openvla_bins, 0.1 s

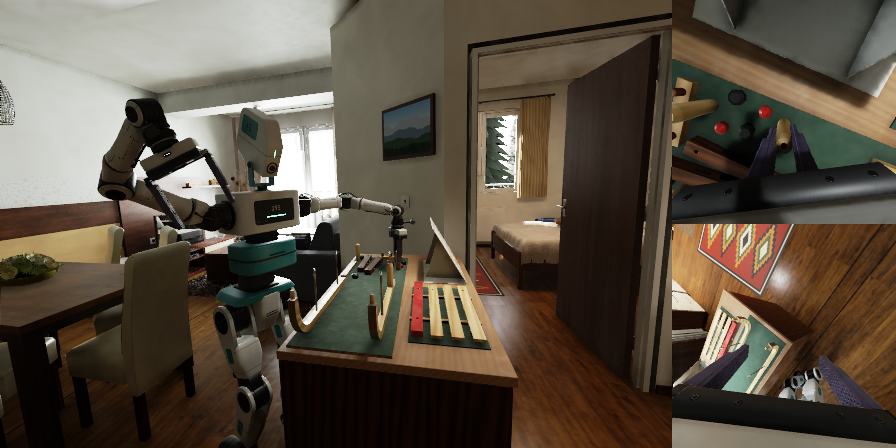R -323 -31 759, 45 87 20, -88 47 -8, 128. L 336 186 1661, 5 99 14, 26 13 -96, 24. Base. Camera 504, -5 -99 -14

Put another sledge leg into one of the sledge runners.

128 128 128 128 128 128 255 124 121 121 128 129 128 1 128 128 128
